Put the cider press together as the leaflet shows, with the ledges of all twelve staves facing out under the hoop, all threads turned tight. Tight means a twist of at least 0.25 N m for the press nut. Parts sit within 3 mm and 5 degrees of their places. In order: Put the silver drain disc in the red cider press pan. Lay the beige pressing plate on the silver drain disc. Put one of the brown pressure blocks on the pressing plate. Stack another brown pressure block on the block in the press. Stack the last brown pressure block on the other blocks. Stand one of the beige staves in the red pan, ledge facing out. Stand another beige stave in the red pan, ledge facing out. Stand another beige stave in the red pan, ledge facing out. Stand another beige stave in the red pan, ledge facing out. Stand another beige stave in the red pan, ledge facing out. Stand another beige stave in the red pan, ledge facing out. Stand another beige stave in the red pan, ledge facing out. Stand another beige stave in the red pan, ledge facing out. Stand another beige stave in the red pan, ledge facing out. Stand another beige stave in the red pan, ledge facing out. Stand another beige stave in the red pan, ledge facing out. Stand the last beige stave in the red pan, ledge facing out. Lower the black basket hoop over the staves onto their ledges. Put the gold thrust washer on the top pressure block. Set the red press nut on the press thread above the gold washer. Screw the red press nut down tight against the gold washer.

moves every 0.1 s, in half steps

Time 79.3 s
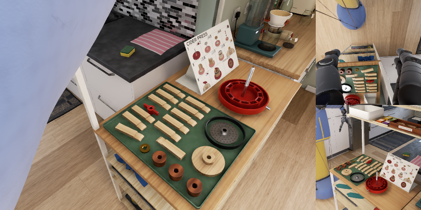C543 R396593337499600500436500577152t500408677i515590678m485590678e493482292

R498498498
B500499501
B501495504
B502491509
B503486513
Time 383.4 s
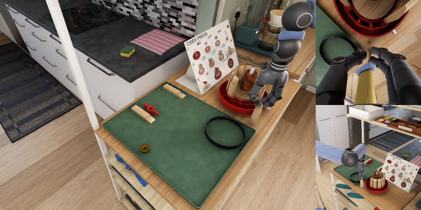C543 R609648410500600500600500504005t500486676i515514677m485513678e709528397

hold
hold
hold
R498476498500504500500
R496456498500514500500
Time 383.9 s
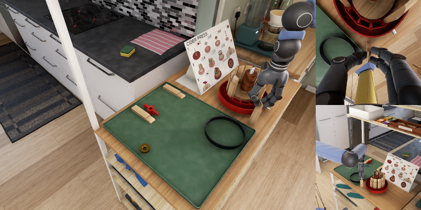C543 R609647410500600500600500503005t500486676i515514677m485513678e709527397

R490444500500542500500
R484446500500568500500
R482452504500586500500
R482458510500592500500
R482466518500594498500e486484510
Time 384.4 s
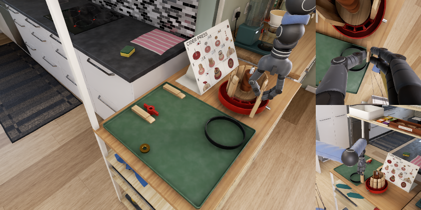C543 R605635411499600500584500446005t500486676i515514677m485513678e709525397

R481472524500594498500
R481476530500594498500
R485482534502594500500
R485484538502594500500
R485486542502594500500e482492508
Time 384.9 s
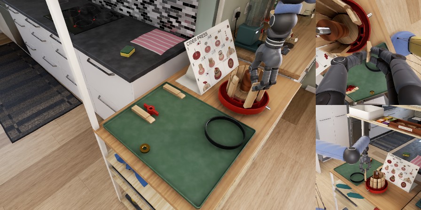C543 R601630419500600500524500403005t500486676i515514677m485513678e704523399

R483488542500592498500e472464513
R483488542502590500500e468436511
R481490542502588500500e464428511
R485496542502582500500e468446509
R487508538502554500500
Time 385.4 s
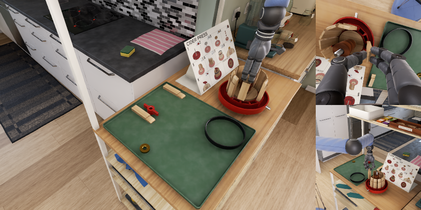C543 R596628432500600500440500420005t500486676i515514677m485513678e695509403

R489520530502524500500
R494518516
hold
hold
hold
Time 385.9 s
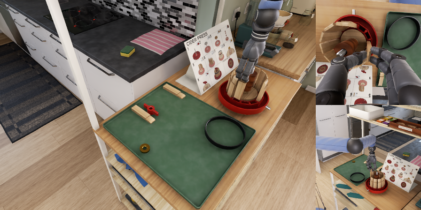C543 R595632437500600500431500427005t500486676i515514677m485513678e692510404

R498496496500500500500
hold
hold
R500500498498498502500
R500500498498496502500
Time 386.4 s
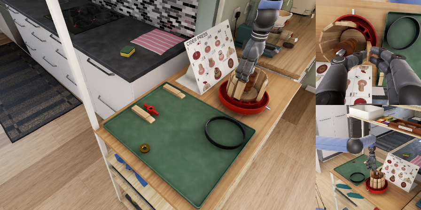C543 R595632437499600500432499427005t500486676i515514677m485513678e692510404

R500500496498496502500
R498500496
R498500496498498502500
R498500498498496502500
R498502498
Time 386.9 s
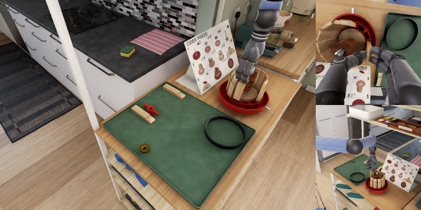C543 R595633437498600498434497425005t500486676i515514677m485513678e693511404

R498504498
R498506496500498500500
R500506496
R500506496
R500506498
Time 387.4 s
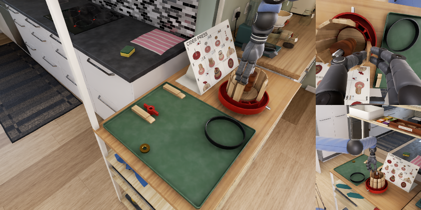C543 R595635437498600497435496424005t500486676i515514677m485513678e692512404

R500508498
R498508496
R498508496
R500508496
R500508496
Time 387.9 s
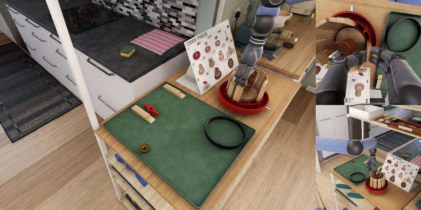C543 R595638437498600497435496424005t500486676i515514677m485513678e692514404

R500508496
R500508498
R500508498
R498508498
R498504496
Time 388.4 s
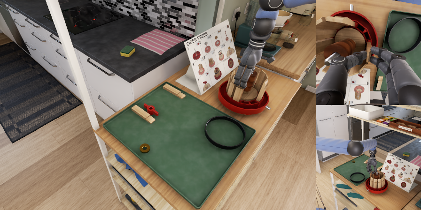C543 R595641437498600497435496424005t500486676i515514677m485513677e692515405

R500496496
hold
Rt500512495i500489496
hold
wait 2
Rt500508497i500493497m500493497
